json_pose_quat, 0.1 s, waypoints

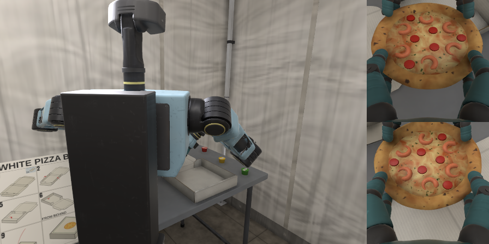R 465 -55 134, -16 69 -71, 97 24 1, 112, tips 19 -66 131, 19 66 131, -19 67 131, -19 -67 130. L 438 48 132, 18 -68 -71, -97 -25 0, 112, tips 18 66 131, 19 -66 131, -19 -67 131, -19 66 131. Base. Camera -556 -213 548, 97 11 -23, 12 -99 1
{"right": {"position": [0.465, -0.055, 0.134], "rotation": [0.299, -0.568, -0.729, -0.239], "gripper": 0.112, "thumb": [0.019, -0.066, 0.131], "index": [0.019, 0.066, 0.131], "middle": [-0.019, 0.067, 0.131], "ring": [-0.019, -0.067, 0.130]}, "left": {"position": [0.438, 0.048, 0.132], "rotation": [0.234, 0.731, -0.566, 0.302], "gripper": 0.112, "thumb": [0.018, 0.066, 0.131], "index": [0.019, -0.066, 0.131], "middle": [-0.019, -0.067, 0.131], "ring": [-0.019, 0.066, 0.131]}, "base": [0.000, 0.000, 0.000]}

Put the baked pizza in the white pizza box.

{"right": {"position": [0.468, -0.163, 0.116], "rotation": [0.312, -0.527, -0.758, -0.222], "gripper": 0.111, "index": [0.019, 0.065, 0.131], "middle": [-0.019, 0.063, 0.132], "ring": [-0.019, -0.064, 0.132]}, "left": {"position": [0.423, -0.070, 0.117], "rotation": [0.210, 0.771, -0.505, 0.324], "middle": [-0.019, -0.063, 0.132], "ring": [-0.019, 0.064, 0.132]}, "base": [0.000, 0.000, -0.001]}
